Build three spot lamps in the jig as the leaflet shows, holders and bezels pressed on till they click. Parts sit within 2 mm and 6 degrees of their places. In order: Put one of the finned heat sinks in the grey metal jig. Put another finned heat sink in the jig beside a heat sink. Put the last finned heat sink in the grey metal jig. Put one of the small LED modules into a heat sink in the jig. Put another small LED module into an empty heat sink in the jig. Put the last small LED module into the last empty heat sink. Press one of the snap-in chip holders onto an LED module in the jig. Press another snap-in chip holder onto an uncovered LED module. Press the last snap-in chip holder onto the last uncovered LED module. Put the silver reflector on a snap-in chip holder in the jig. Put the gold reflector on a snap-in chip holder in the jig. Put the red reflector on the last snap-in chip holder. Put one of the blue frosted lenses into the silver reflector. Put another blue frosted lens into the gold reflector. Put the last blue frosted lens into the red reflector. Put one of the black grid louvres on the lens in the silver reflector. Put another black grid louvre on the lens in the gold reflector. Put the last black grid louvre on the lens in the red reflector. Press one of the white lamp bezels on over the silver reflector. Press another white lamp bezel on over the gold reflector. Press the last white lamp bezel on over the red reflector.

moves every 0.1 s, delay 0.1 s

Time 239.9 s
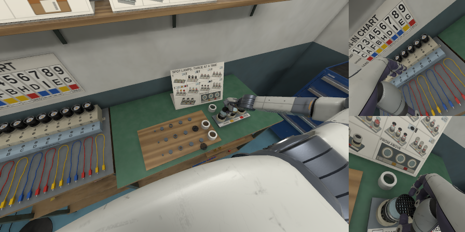C556 R585658370495600500505500600025t516519607i516574607m506544565r490542558l478541552e625560290 L355586269500600500538500407096t515512623i521394624m504394625r487393622l472396602e374584179 E478555

R501518499502503508500
R501517500
R500514500
R500509500
R500504500
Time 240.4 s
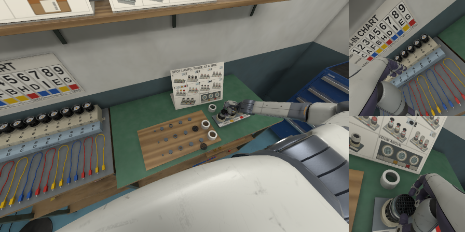C556 R585664370486599503509499600025t516519607i516574607m506544565r490542558l478541552e624565289 L355586269500600500538500407096t515512623i521394624m504394625r487393622l472396602e373584179 E478555

hold
hold
Rt500503499i500497499
R499499500t500501500i500499500
Rt500499500i500501500
R500498501t499497501i499503500
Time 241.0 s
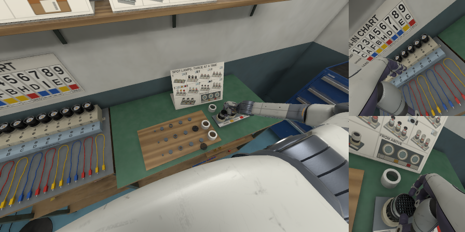C556 R585665370486599503509498600025t516519607i516574608m506544565r490542558l478541552e624566289 L355586269500600500538500407096t515512623i521394624m504394625r487393622l472396602e374584179 E478555

R500496501t500496501i500504500
R501493500t500498500m500499504r500500503l500500502
R500490499t500499500m500500506r500500504l500499503
R500489500m500499507r500499503l500499503
R499492500m500500505r500500502l501497504
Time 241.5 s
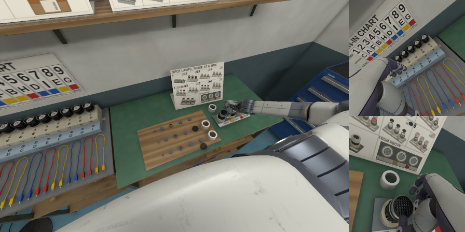C556 R585662370487599503509498600030t516516607i516578608m506544569r490541561l478541554e625564290 L355586269500600500538500407096t515512623i521394624m504394625r487393622l472396602e374584179 E478555

Rm500500503r500500502l501498503
Rm500500502r500500502l501499503
Rr500500502
Rr500500502
R498499496500501500500l500500501
R493497490500502500500r500499502
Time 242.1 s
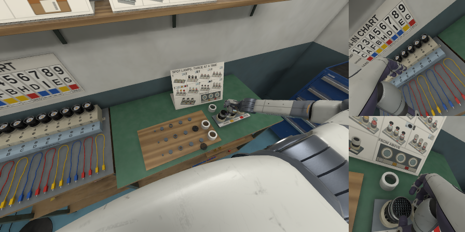C556 R585661370486599503509498600030t516516607i516578608m506543574r490541565l479539559e625562290 L355586269500600500538500407096t515512623i521394624m504394625r487393622l472396602e373584179 E478555

R485497480499503499500
R478499469499505499500
R472502462499507498500
R469506457500509498500
R467509455499510498500
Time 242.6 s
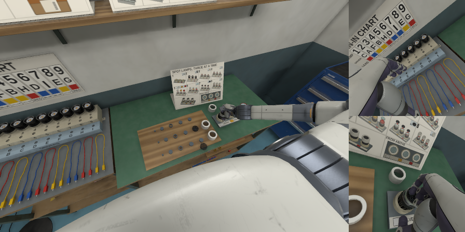C556 R575661355489599503518499598030t516516607i516578608m506543574r490540566l479538559e626561289 L355586269500600500538500407096t515512623i521394624m504394625r487393622l472396602e374584179 E478555

R467511454499511499500e497526496
R467513455499511498500e495535495
R467514455499511498500
R467516455498510498500
R468517455498510498500
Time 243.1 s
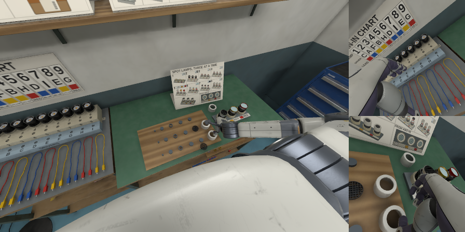C556 R559667333492600503536500593030t516516607i516578608m506543574r490540566l479538559e623577285 L355586269500600500538500407096t515512623i521394624m504394625r487393622l472396602e373584179 E478555

R470517457499509498500
R472517461499508498500
R477515468499506499500
R483511477499505499500
R490507485
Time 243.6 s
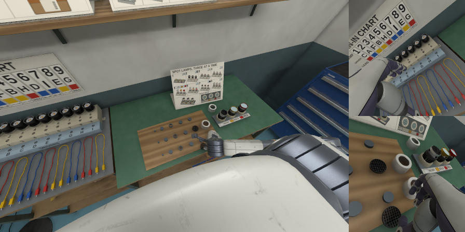C556 R547674317495600502547500588030t516516607i516578608m506543574r490540566l479538559e615598278 L355586269500600500538500407096t515512623i521394624m504394625r487393622l472396602e373584179 E478555

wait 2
R500500500
hold
R499502500
R499509501
R499516501
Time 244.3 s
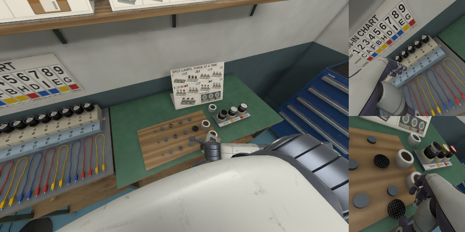C556 R546675315495600502547500588030t516516607i516578608m506543574r490540566l479538559e614600276 L355586269500600500538500407096t515512623i521394624m504394625r487393622l472396602e373584179 E478555

R500521501
R500522500e494507499
R500517500
R500511500
hold
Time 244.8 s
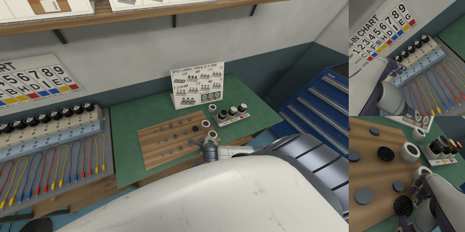C556 R546684315496600502547500588030t516516607i516578608m506543574r490540566l479538559e611604275 L355586269500600500538500407096t515512623i521394624m504394625r487393622l472396602e373584179 E478555

hold
R500500500
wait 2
Rt500504499i500495500
hold
Rt500505499i500495500
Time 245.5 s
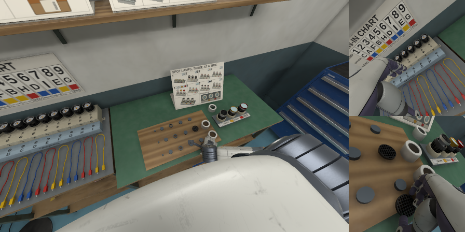C556 R546685315495600502547500588026t516518607i516575608m506543574r490540566l479538559e611604275 L355586269500600500538500407096t515512623i521394624m504394625r487393622l472396602e374584179 E478555

Rt500501500i500499500
Rt500502499i500498499m500500499r500500499l500501499
Rt501503499i501496499m500500497r500500497l500500498
Rl501500497
Rt500504499m500500497r500500497l501501497
Rm500500497r500500497l501501497
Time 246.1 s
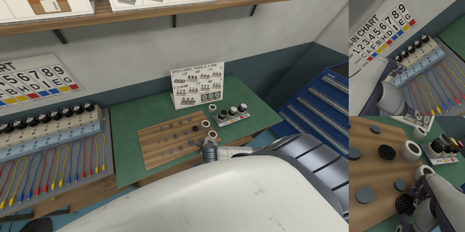C556 R546685315496600502547500588024t517519607i517574607m506543571r491540563l479539557e611604275 L355586269500600500538500407096t515512623i521394624m504394625r487393622l472396602e374584179 E478555

Rm500500497
Rm500500497r499500497l500500498
hold
R500498500m500500497r500501498l500501499
R500495500
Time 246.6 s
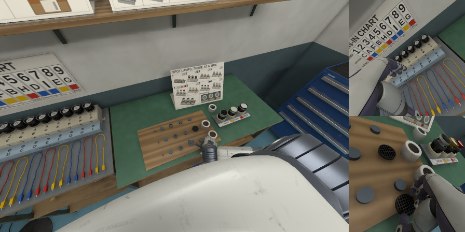C556 R546685315496600502547500588024t516519607i517574608m507543567r490540559l479540553e611604275 L355586269500600500538500407096t515512623i521394624m504394625r487393622l472396602e374584179 E478555

R500492500
R500489501m500501499r499501499l500501499
R501484502
R505479505
R513476514
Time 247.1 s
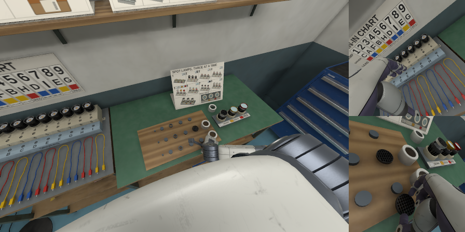C556 R546680315495600502547500588024t516519606i517574608m507544564r490542558l478541552e612602276 L355586269500600500538500407096t515512623i521394624m504394625r487393622l472396602e374584179 E478555

R522476524500499500500
R531478533
R536482538500498500500
R539484540
R540485541500498500500
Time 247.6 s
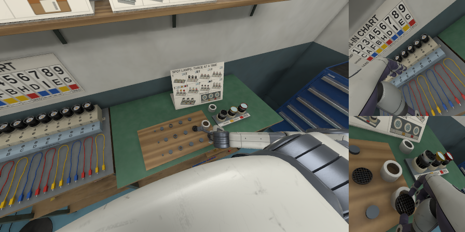C556 R558670329496600502546500589024t516520606i517574608m507544564r490542558l478541552e620587282 L355586269500600500538500407096t515512623i521394624m504394625r487393622l472396602e373584179 E478555

R539485541
R539485541500499500500
R539485541500499500500
R540486541500498500500
R540487542
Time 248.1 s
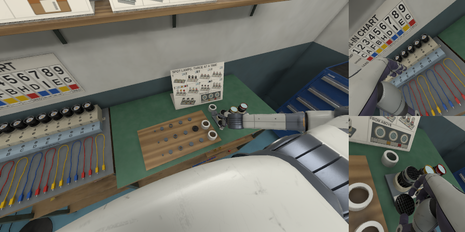C556 R577663348495600502544501590024t516520606i517574608m507544564r490542558l478541552e625567288 L355586269500600500538500407096t515512623i521394624m504394625r487393622l472396602e374584179 E478555

R540489541501498500500
R540491542
R540494542500499500500
R537496539500499500500
R533498534
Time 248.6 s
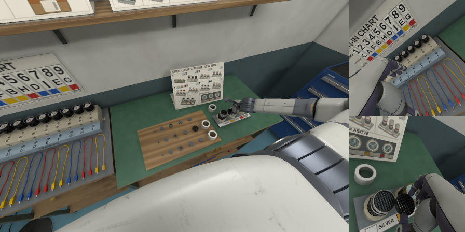C556 R596658368495600502542501591024t516520606i517574608m507544564r490542558l478541552e625559290 L355586269500600500538500407096t515512623i521394624m504394625r487393622l472396602e374584179 E478555

R526498527
R518498519
R509499510
R504499504
hold
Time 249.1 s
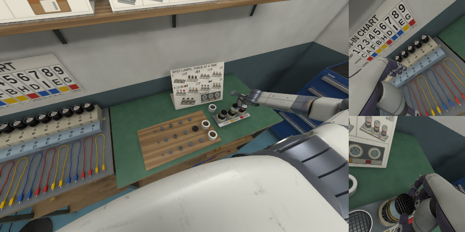C556 R606658378495600502541500591024t516520606i517574608m507544564r490542558l478541552e624563290 L355586269500600500538500407096t515512623i521394624m504394625r487393622l472396602e373584179 E478555

hold
hold
R500507499502501499500
R501514498503503499500
R501519498
R502517499501502500500e497513501
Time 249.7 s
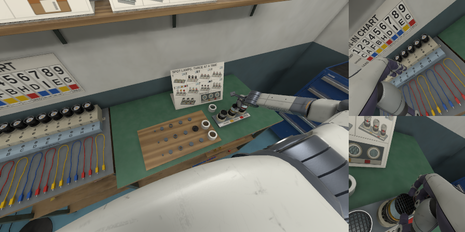C556 R606660378496600504542498591024t516520606i517574608m507544564r490542558l478541552e624565290 L355586269500600500538500407096t515512623i521394624m504394625r487393622l472396602e374584179 E478555

R501513500
R500509500
hold
Rt501503500i500495498r500501499
hold
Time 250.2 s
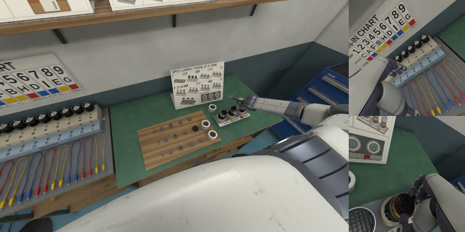C556 R606665378496600505544497590024t516520606i517574608m507544564r490542558l478541552e623570290 L355586269500600500538500407096t515512623i521394624m504394625r487393622l472396602e373584179 E478555

hold
Rt500502500i500498500
R500499500t499500500i500500501
Rt498498500i500503500r500499500
R500498500t499496501i500504500
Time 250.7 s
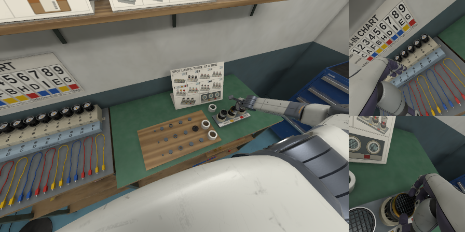C556 R606665378496600505544497590024t516519607i516574608m507544564r490542557l478542552e623570290 L355586269500600500538500407096t515512623i521394624m504394625r487393622l472396602e373584179 E478555

R500496500t500497500i499504500m500499503r500500502l500499502
R500494500m500500506r500500502l500500503
R500491500i500501500m500500506r500499506l500498505
R500489500m500500506r500500504l500499503
R500491500r500500503
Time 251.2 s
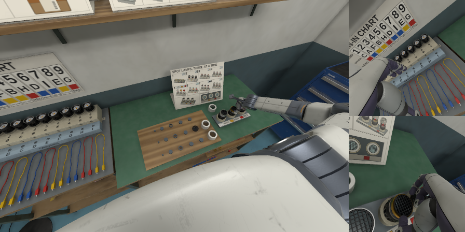C556 R606662378496600505544497590030t516516607i516578608m507544570r490541562l478540556e624566290 L355586269500600500538500407096t515512623i521394624m504394625r487393622l472396602e373584179 E478555

R500496500m500500503r500500502l501500502
Rr500500502
Rr500500502
Rl500500501
R495499498500498500500r500499501
R487497495500496500500
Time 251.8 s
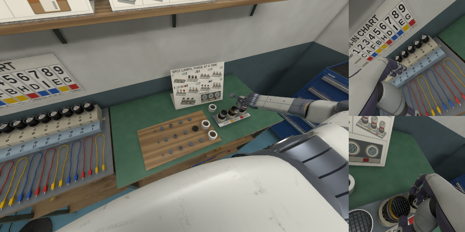C556 R606661378496600505544497590030t516516607i516578608m506544574r490541565l478540559e624565290 L355586269500600500538500407096t515512623i521394624m504394625r487393622l472396602e373584179 E478555

R474496489500492500500
R463497484500487500500
R454499480499483500500
R450501479499480500500
R450502480499479500500
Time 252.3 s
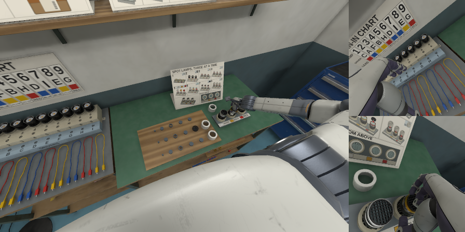C556 R594660372496600504529497596030t516516607i516578608m506544574r490540566l478540559e625563290 L355586269500600500538500407096t515512623i521394624m504394625r487393622l472396602e373584179 E478555

R452505480499479500500
R453507480499479500500
R454510481499479501500
R455511482499479501500
R455512481499479500500
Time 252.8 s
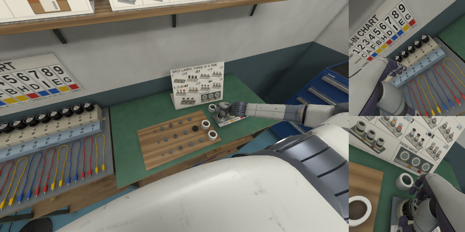C556 R570662362495600501495499600030t516516607i516578608m506544574r490540566l478540559e624567289 L355586269500600500538500407096t515512623i521394624m504394625r487393622l472396602e373584179 E478555

R454512480500479500500
R452513480500479500500
R452515480499480500500
R453515481499482500500e486525507
R460513484499486500500
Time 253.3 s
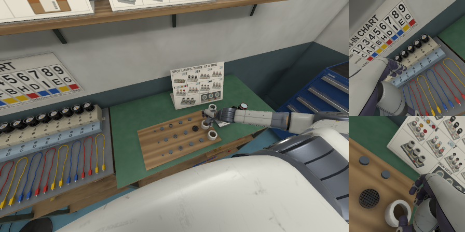C556 R548668353495600499462500592030t516516607i516578608m506544574r490540566l478540559e620579290 L355586269500600500538500407096t515512623i521394624m504394625r487393622l472396602e373584179 E478555

R470510487500490501500
R482506492500494501500
R492503496
hold
hold
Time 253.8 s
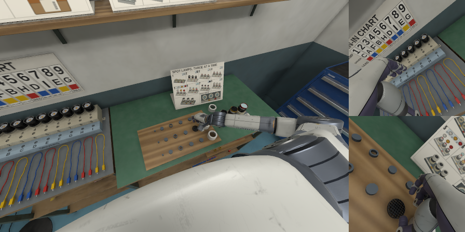C556 R535673348495600498447500585030t516516607i516578608m506544574r490540566l478540559e615587292 L355586269500600500538500407096t515512623i521394624m504394625r487393622l472396602e373584179 E478555

R500500500
R500501500500499500500
R499504500500494500500
R499509500500488500500
R499512500500487500500
R499515500500489500500
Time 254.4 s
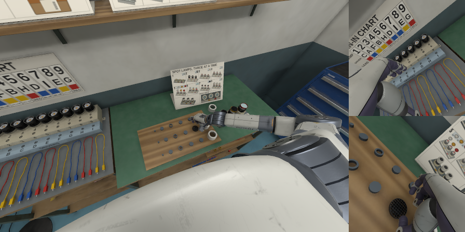C556 R535675347496600497439500580030t516516607i516578608m506544574r490540566l478540559e615586293 L355586269500600500538500407096t515512623i521394624m504394625r487393622l472396602e373584179 E478555

R499517500
R499518500500497500500
R500514499
R500509500
R500504500
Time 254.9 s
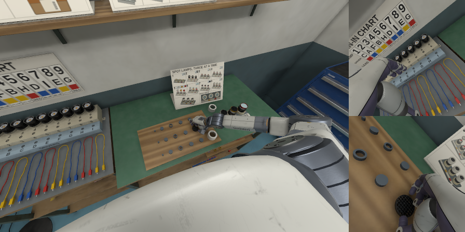C556 R534682347496600497433500575030t516516607i516578608m506544574r490540566l478540559e612589295 L355586269500600500538500407096t515512623i521394624m504394625r487393622l472396602e373584179 E478555

R500502500
hold
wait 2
Rt501505500i500495500
hold
Ri501495500
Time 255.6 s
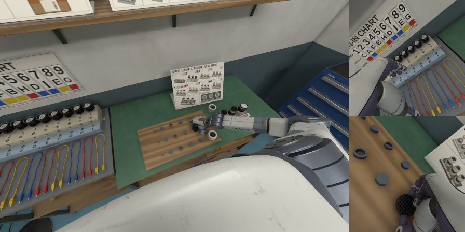C556 R534683347496600497434500575026t516518607i516576608m506544574r490540566l478540559e612589295 L355586269500600500538500407096t515512623i521394624m504394625r487393622l472396602e373584179 E478555

Rt500500499i500498499
Rt500502499i501496499m500500498r500500498l501500499
Rt500503499m500500497r500500497l501500497
Rt500504499i501496499m500500497r500500497
Ri500496499m500500497r500500497l500500498
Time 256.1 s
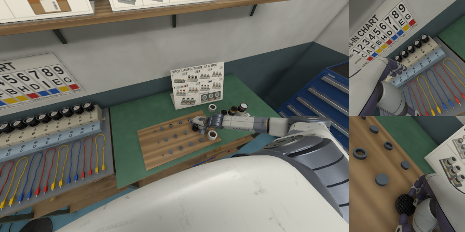C556 R534683347496600497434500575025t516519607i517574607m507544572r490540564l479540557e612589295 L355586269500600500538500407096t515512623i521394624m504394625r487393622l472396602e373584179 E478555

Rt500504499m500500497r500500497l500500498
Rm500500497r500500497l500500498
Rm500500497r500500497l501501498
R500500500
R500498500m500500497r500501498l500501498
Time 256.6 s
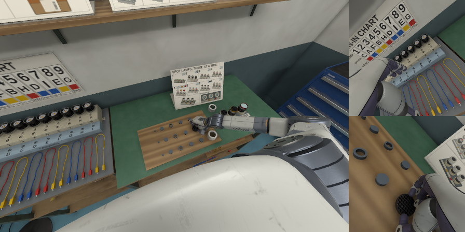C556 R534683347496600497434500575025t516519607i516574607m507544567r490540559l479540554e612589295 L355586269500600500538500407096t515512623i521394624m504394625r487393622l472396602e373584179 E478555

R500495500
R500492501
R501489501m500501499r500502499
R504484502500503500500
R510480504500507500500
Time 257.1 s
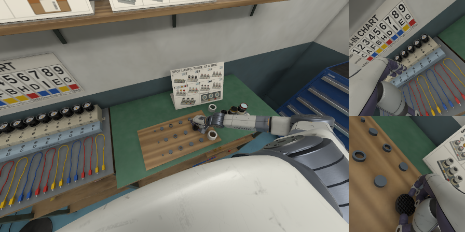C556 R535679347496600497434500575025t516519607i516574608m507544564r490542557l478541552e613588295 L355586269500600500538500407096t515512623i521394624m504394625r487393622l472396602e373584179 E478555

R522477509500512500500
R532477513500515500500
R540478517500518500500
R542482518500520500500
R542484518500521500500
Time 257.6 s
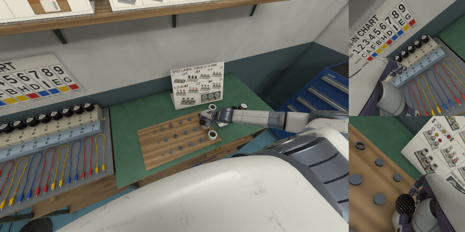C556 R548669353495600498452500588025t516519607i516574608m507545564r490542557l478541552e619579292 L355586269500600500538500407096t515512623i521394624m504394625r487393622l472396602e373584179 E478555

R541485517500521500500
R539486516500520500500
R539486516500521499500
R539487516500521499500
R538488516500521500500
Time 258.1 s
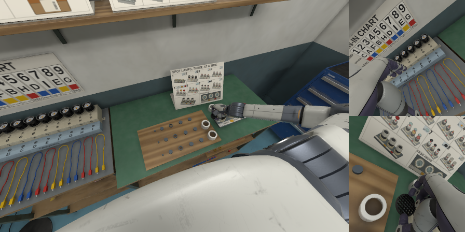C556 R567662361495600499485500599025t516519607i516574608m507545564r490542557l478541552e624568290 L355586269500600500538500407096t515512623i521394624m504394625r487393622l472396602e373584179 E478555

R537491516500520500500
R538495516500520500500
R538497516500520500500
R539498516500521499500
R540498517500521499500
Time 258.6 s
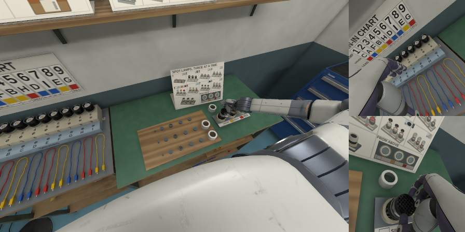C556 R585659369494600501518500598025t516519607i516574608m507545564r490542557l478541552e625562290 L355586269500600500538500407096t515512623i521394624m504394625r487393622l472396602e373584179 E478555

R540499517500521500500
R541499517500521500500
R542499518500521500500
R544499518500520499500e496509505
R546498519500520499500
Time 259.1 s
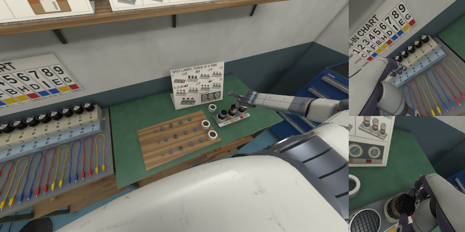C556 R605658377495600503551500586025t516519607i516574608m507545564r490542557l478541552e624564290 L355586269500600500538500407096t515512623i521394624m504394625r487393622l472396602e373584179 E478555

R545498519500519499500
R543499518500518500500
R535499515500513500500
R526499511501509499500
R514500505500505499500
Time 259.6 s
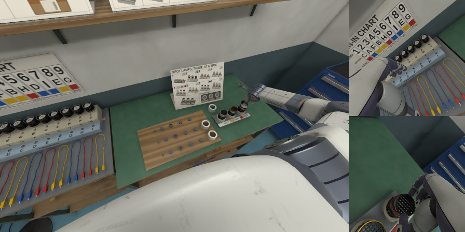C556 R624658385496600503572501569025t516519607i516574608m507545564r490542557l478541552e621571293 L355586269500600500538500407096t515512623i521394624m504394625r487393622l472396602e373584179 E478555

R505500502
hold
hold
hold
R500507500502501500500
R500514499503502499500
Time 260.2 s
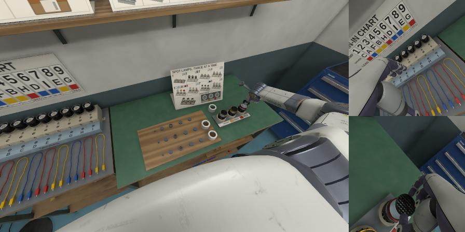C556 R626658386497600504574500567025t516519607i516574608m507545564r490542557l478541552e621573294 L355586269500600500538500407096t515512623i521394624m504394625r487393622l472396602e374584179 E478555

R500519499502502499500
R500518499
R500514500
R500509500
R500504500
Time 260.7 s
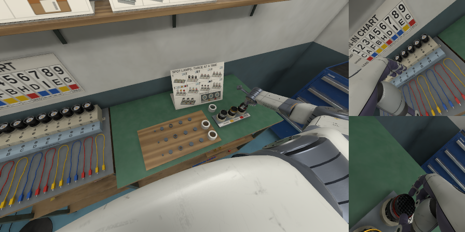C556 R626665386497600506576498565025t516519607i516574608m507545564r490542557l478541552e619578294 L355586269500600500538500407096t515512623i521394624m504394625r487393622l472396602e374584179 E478555

hold
hold
R500500500t500502500i500498500
R500499500t499500500i500499500
Rt499498501i500502500
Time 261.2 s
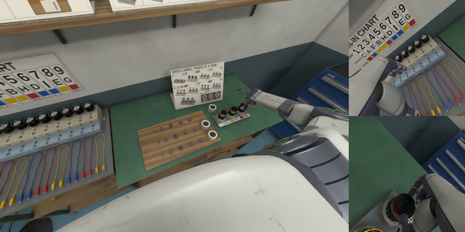C556 R626666386498600506576498565025t516519607i516574608m507545564r490542557l478541552e618579294 L355586269500600500538500407096t515512623i521394624m504394625r487393622l472396602e374584179 E478555

R500498500t499496502i500504500
R500495500t500497500i499505500m500500502r500499501l500500501
R500491500
R500485500i500501500m500499504r500498503l500499502
R500481500m500499505r500498503l500499504
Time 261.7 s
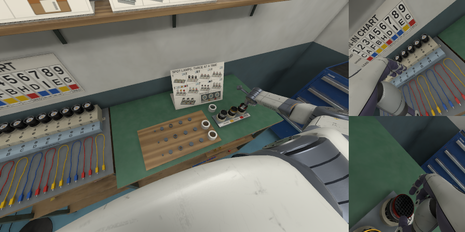C556 R626664386498600506576498565031t516516607i516578608m507545566r490542558l478541553e619577294 L355586269500600500538500407096t515512623i521394624m504394625r487393622l472396602e374584179 E478555

R500479500m500500505r500498503l500500503
R500483500m500500505r500500502l500500503
R500489500r500500502
Rr500500502
Rm500500501r500500502l501500501
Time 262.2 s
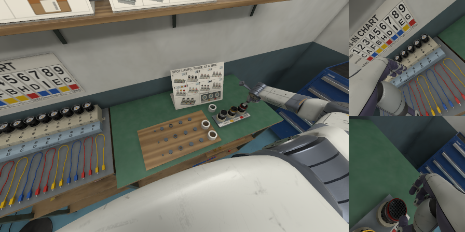C556 R626656386498600506576498565030t516516607i516579608m507544573r491540563l478540558e621571293 L355586269500600500538500407096t515512623i521394624m504394625r487393622l472396602e374584179 E478555

Rr500500502
Rl500500501
Rt500499501i500501502m500500501
Rt501496508i500507510m499501512
Rt502487515i502517516m498512533r500500501
Rt500479514i505521513m499541546l501499501
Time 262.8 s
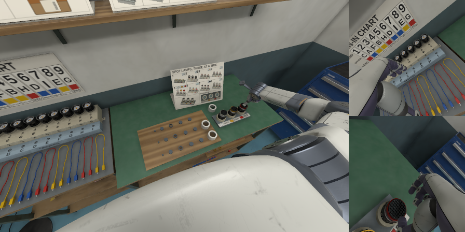C556 R626656386498600506576498565036t516513613i516584616m506544582r491540565l478540559e621571293 L355586269500600500538500407096t515512623i521394624m504394625r487393622l472396602e374584179 E478555

Rt498478507i507516505m501554535
Rt501486501i506507500m502543516r500501501
Rt499494499i503503499m501526502
hold
hold
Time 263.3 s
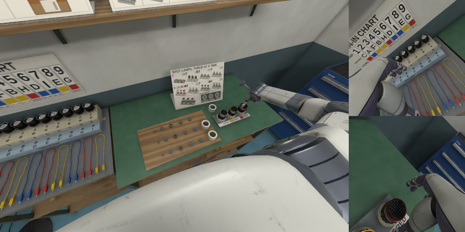C556 R626656386498600506576498565096t516489623i524605624m506603626r491540566l479539560e621571293 L355586269500600500538500407096t515512623i521394624m504394625r487393622l472396602e374584179 E478555

hold
hold
R490499502t500506501i500496501m500496500
R478497504499499500500t500511501i500485501m500487500
R461498507499497500500t500510501i500491501
R451499508499495499500t500507500i500494500m500495500
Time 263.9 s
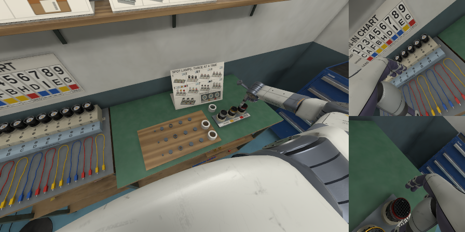C556 R621655387497600505575498566085t515496624i524595625m506597625r491540566l479539560e621572293 L355586269500600500538500407096t515512623i521394624m504394625r487393622l472396602e373584179 E478555

R442504510498494499500t500503500i500499500m500499500
R439507510498493499500t500507501i500495500m500497500r499500498l500500499
R438513510498493499500t500502500i500497500r499500500l500500499e476529517
R439517510498493499500l499500500
R443520510498493499500l500500501
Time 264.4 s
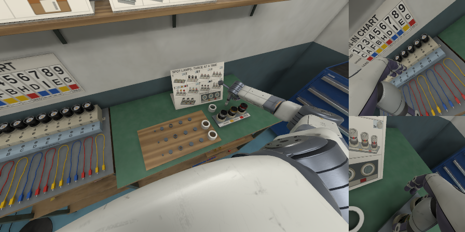C556 R594658391499600503568499573072t515504624i523590625m506592625r490540566l479539559e613583298 L355586269500600500538500407096t515512623i521394624m504394625r487393622l472396602e373584179 E478555

R449520508498494499500
R461517506499496499500l501500500
R473512504
R486507502500499500500
hold
